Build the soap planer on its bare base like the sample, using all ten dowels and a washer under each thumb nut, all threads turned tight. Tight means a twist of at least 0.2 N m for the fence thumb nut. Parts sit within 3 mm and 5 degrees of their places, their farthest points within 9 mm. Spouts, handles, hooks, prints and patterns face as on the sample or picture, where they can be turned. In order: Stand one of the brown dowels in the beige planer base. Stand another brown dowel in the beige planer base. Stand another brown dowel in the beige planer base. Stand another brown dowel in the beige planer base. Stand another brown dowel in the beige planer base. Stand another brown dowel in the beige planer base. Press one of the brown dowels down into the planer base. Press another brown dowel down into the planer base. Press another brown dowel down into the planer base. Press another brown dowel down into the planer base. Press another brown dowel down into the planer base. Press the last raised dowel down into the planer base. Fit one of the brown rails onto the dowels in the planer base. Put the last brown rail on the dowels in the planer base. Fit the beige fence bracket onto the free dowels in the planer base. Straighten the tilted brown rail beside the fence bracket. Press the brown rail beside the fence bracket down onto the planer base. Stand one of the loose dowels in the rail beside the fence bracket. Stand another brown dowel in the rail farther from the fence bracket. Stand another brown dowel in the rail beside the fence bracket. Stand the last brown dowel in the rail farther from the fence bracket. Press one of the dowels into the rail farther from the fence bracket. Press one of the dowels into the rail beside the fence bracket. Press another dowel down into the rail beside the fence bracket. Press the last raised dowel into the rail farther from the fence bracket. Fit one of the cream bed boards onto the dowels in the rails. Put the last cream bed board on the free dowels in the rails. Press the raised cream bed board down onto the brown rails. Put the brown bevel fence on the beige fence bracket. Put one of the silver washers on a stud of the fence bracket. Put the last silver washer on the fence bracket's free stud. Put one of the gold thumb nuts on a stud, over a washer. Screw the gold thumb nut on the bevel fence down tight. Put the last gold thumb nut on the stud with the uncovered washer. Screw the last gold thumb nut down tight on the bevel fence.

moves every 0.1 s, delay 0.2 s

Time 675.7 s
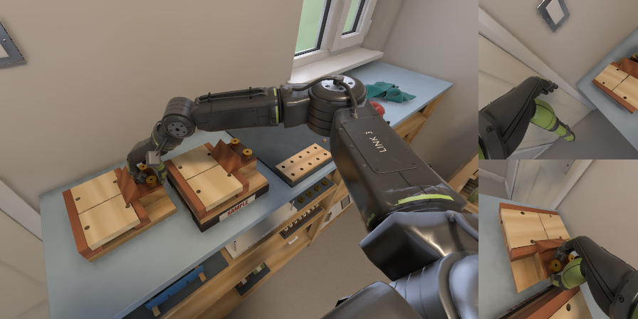C543 R443608346497600501401496516034t516522625i524571625m506572625r491540566l479539559e544548338 L376549294501600500545500411096t515512623i521394624m504394625r487393622l472396602e372539208

hold
Rt499507500i500494500m500494500
Ri500490500m500490500
Rt500506500i500495500m500495500
Rt500505500i500495500m500495500
Rt501508498i499496499m500497499r499500499
Rt502517494i498491497m499493497r500500497l501501498
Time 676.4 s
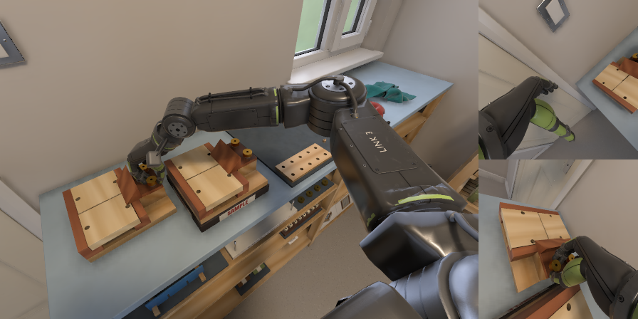C543 R443608346497600501401496516020t515529625i524565626m507564626r490540566l479539559e544548338 L376549294501600500545500411096t515512623i521394624m504394625r487393622l472396602e372539208

Rt503524491i498488496m499490495r500500497
Rt502518494i498490497m499492497r500500497l501501497
Rt502519494i498488497m500491497r500500497
Rr500500497l500500498
Rt503519494r500500497l500500498
R501499500
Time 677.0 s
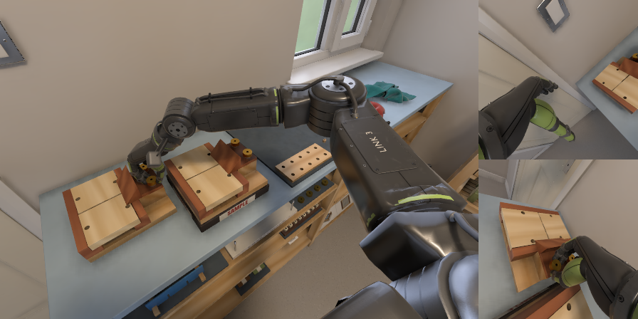C543 R443608346497600501401496516017t514531624i524564626m506562625r490540561l479540556e544548338 L376549294501600500545500411096t515512623i521394624m504394625r487393622l472396602e372539208

Rm500492496r500501497l500501498
R501499499500501500500
R501500499500507501500t502518495i499490497m500493497l500501498
R501501498500514500500r499501498l500501498
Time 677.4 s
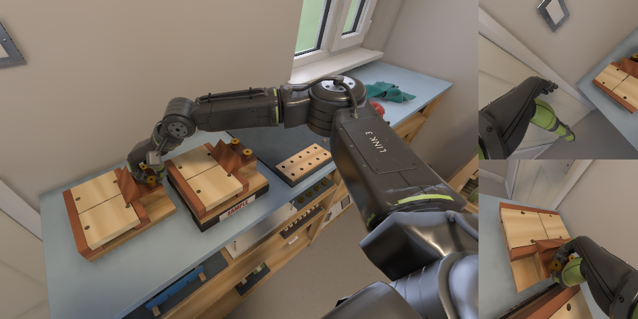C543 R443608346496600501402496517017t514530624i524564626m507562625r490541558l479541553e544548338 L376549294501600500545500411096t515512623i521394624m504394625r487393622l472396602e372539208

R501501498500517500500t503519494
R501501498500517500500t505521493i498489496m499491496r500501499e494493499
R501501499500517500500t507522492m499490495r500502499
R501500499500517499500t509522492m499489495
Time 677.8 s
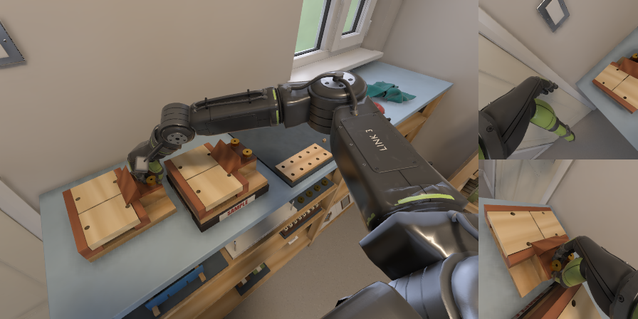C543 R443608345496600502407496538017t510531624i525562625m507563625r490541556l478542551e543546337 L376549294501600500545500411096t515512623i521394624m504394625r487393622l472396602e372539208

R501500500500513500500t511523492m499488495
R501500500500508500500t513526490i497488496m499486494
R501500500500505500500t514528490
R500500499500505500500t514527489i496487495
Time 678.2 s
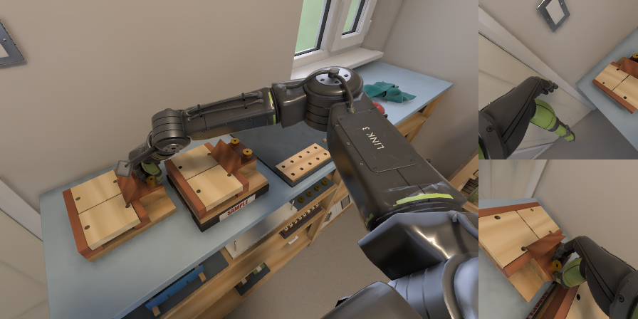C543 R443608346497600502416496554016t509531623i525562625m506563625r490543556l478542551e541545337 L376549294501600500545500411096t515512623i521394624m504394625r487393622l472396602e372539208

R500500499500505500500t515527490
R501500499500505500500t515526490i497488496m499488495
R501500500500506500500t516525491m499489495
R501500500500506500500t517524491i497489496
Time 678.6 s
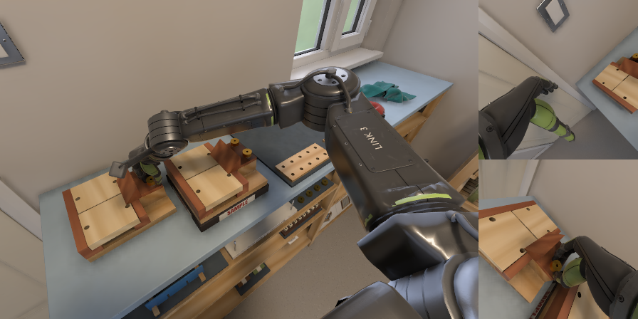C543 R443608345497600503420496560016t508531624i525562625m506563625r490543556l478542551e540545337 L376549294501600500545500411096t515512623i521394624m504394625r487393622l472396602e372539208

Rt517523492m500490496
Rt516522493i496490497m500491497
Rt510522492m500490496
Rt509524491i497489496
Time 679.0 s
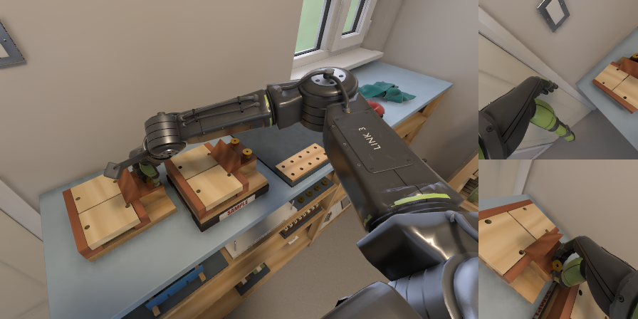C543 R443608345497600503422496562017t515531624i524562625m505563625r490543556l478542551e539545337 L376549294501600500545500411096t515512623i521394624m504394625r487393622l472396602e372539208

Rt509523492i497489496
R501500501500503500500
R501500501500505500500t509525490i497489496m501489495e495496499
R501500501500506500500t509526490
R502500501500507500500
R502499501500507500500t509527490i497488496m500488495
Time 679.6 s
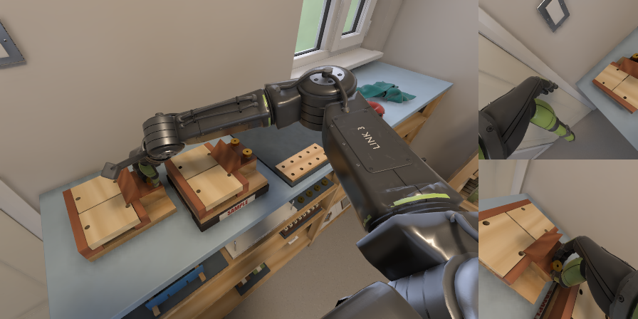C543 R443608345498600503425496566017t515530624i524561625m506563625r490543556l478542551e538544337 L376549294501600501545500411096t515512623i521394624m504394625r487393622l472396602e372539208

R501500501500507500500
R501500501500506500500
R502500501501506500500i497489496
Rt511525490
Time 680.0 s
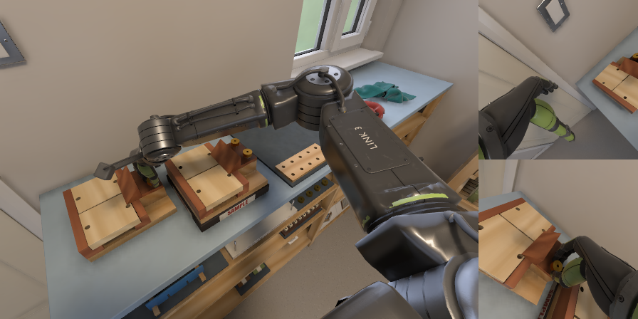C543 R442608345498600503431496572017t513531624i524561625m506563625r490543556l478542551e536544337 L376549294501600500545500411096t515512623i521394624m504394625r487393622l472396602e372539208

R502500502t512524491i498490496
Rm500488495
Ri497491497
Rt509518494i498493498m499491497
R502499501t503506499i499498499m500497499
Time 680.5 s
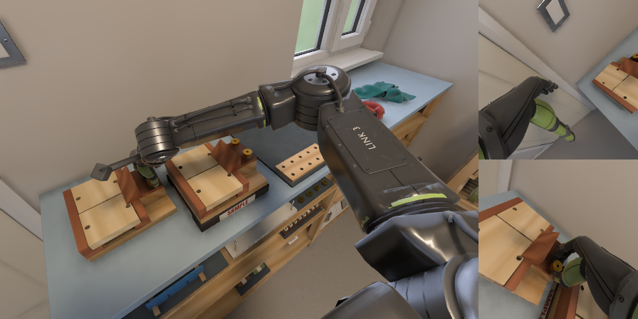C543 R442608345498600504433496574017t513530624i525561625m506563625r490543556l478542551e536544337 L376549294501600501545500411096t515512623i521394624m504394625r487393622l472396602e372539208

Rt500499500i500501500m500501500
R502499502t500497500i500503500m500503500
R502499501500501500500t501495500i500505500m500505500
Rt502491500i500510500m500508500r500498504l501498502
Rt502493500i499509500m500506500r500499504l501497503
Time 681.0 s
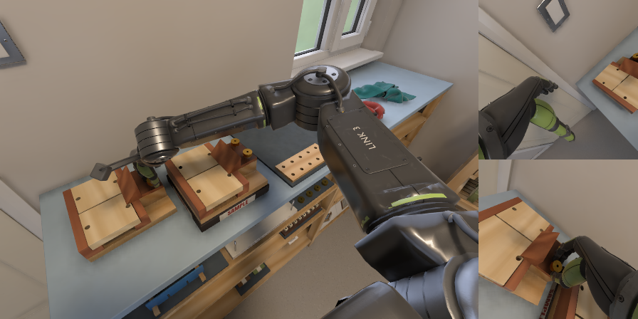C543 R443608346498600504433496574023t513527624i525564625m506566625r490543556l478542551e536544336 L376549294501600500545500411096t515512623i521394624m504394625r487393622l472396602e373539208

Rt501497500i499505501r500498507l500498506
Rt501500500
Rr500500503l500500503
R501498499r500500502l501500502
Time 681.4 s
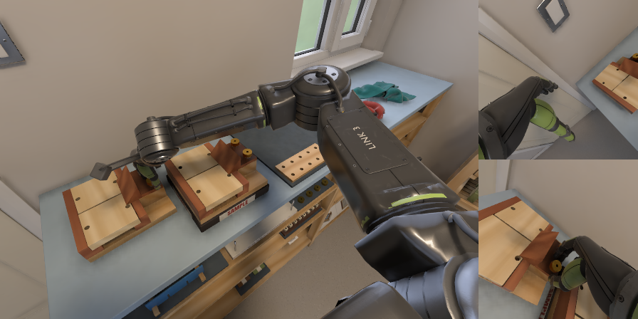C543 R443608345498600504434496575037t514520624i524573625m506573625r490541562l478539556e536544336 L376549294501600500545500411096t515512623i521394624m504394625r487393622l472396602e372539208

Rr500500502
R501499499l500500502
Rr500500502l500500501
hold
R501495499
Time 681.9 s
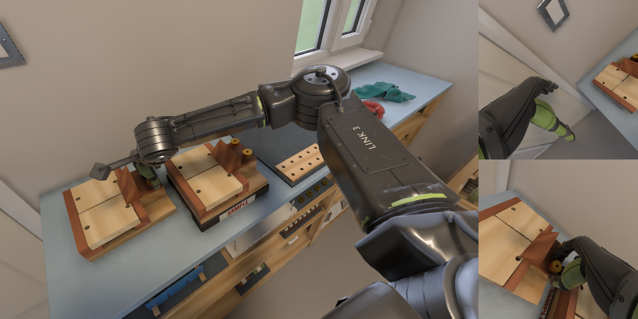C543 R443608345498600504434496575037t515521624i524572626m506573625r490541566l478539559e535544336 L376549294501600500545500411096t515512623i521394624m504394625r487393622l472396602e372539208

R501488499
R502480498
R505474495
R509470490
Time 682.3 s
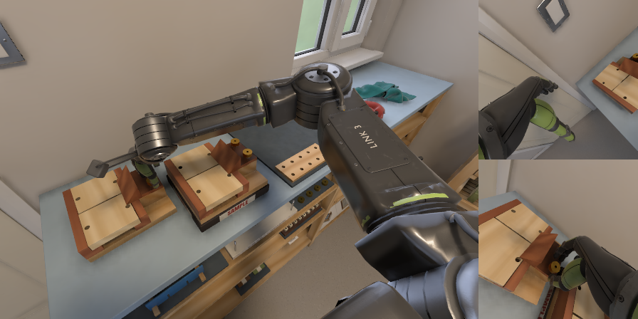C543 R443604345498600504434496575037t515521624i524572626m506573625r490541566l479539559e536542336 L376549294501600500545500411096t515512623i521394624m504394625r487393622l472396602e372539208

R514468483e510478497
R516468479
R516471479
R513480483500500499500
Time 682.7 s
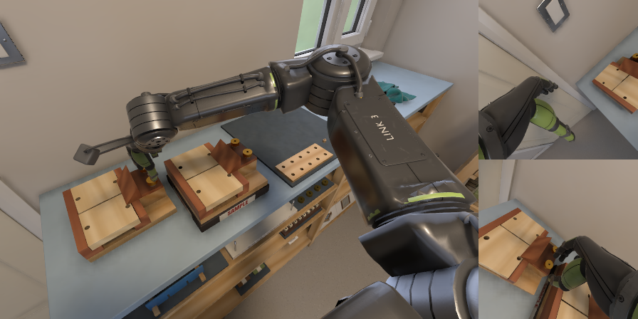C543 R447591338498600504434496575037t515521624i524572626m506573625r490541566l479539559e541534335 L376549294501600500545500411096t515512623i521394624m504394625r487393622l472396602e372539208

R510490488
R506499492500500500500
R503503496
R502503499
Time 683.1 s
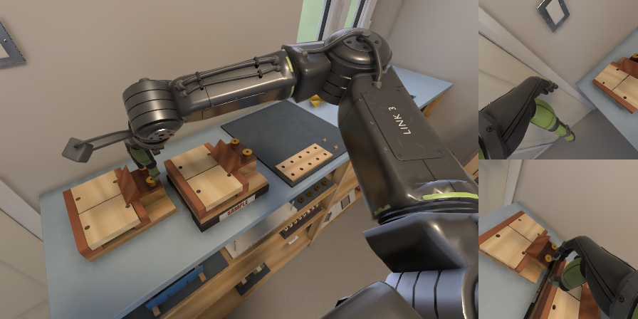C543 R451586333498600504434496575037t515521624i524572626m506573625r490541566l479539559e543530335 L376549294501600500545500411096t515512623i521394624m504394625r487393622l472396602e372539208

R501501500
R501500500
hold
hold
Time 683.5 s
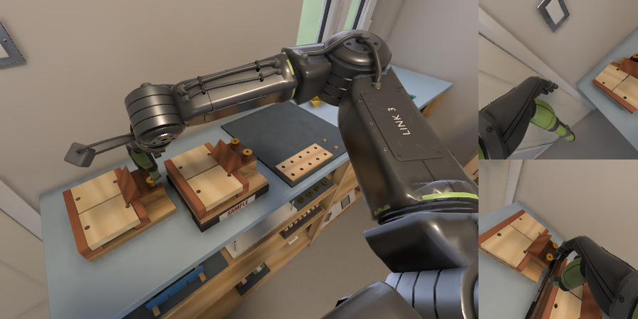C543 R451587333498600504434496575037t515521624i524572626m506573625r490541566l479539559e543531335 L376549294501600500545500411096t515512623i521394624m504394625r487393622l472396602e372539208

hold
hold
R502499500
hold
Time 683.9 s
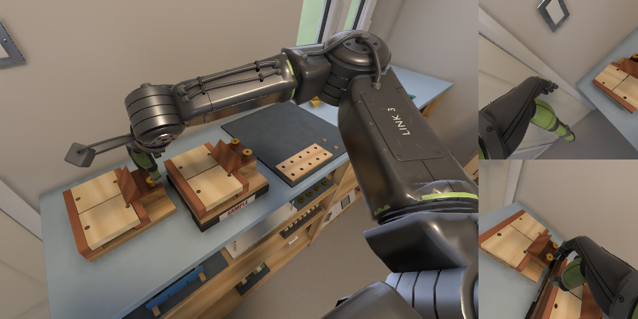C543 R451587333498600504434496575037t515521624i524572626m506573625r490541566l479539559e543531335 L376549294501600500545500411096t515512623i521394624m504394625r487393622l472396602e372539208

hold
hold
hold
hold
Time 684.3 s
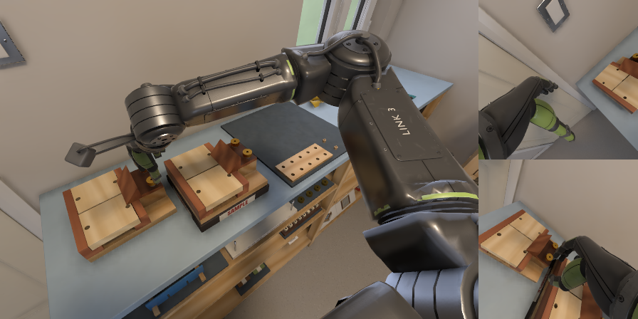C543 R452587333498600504434496575037t515521624i524572626m506573625r490541566l479539559e543531335 L376549294501600500545500411096t515512623i521394624m504394625r487393622l472396602e372539208

done
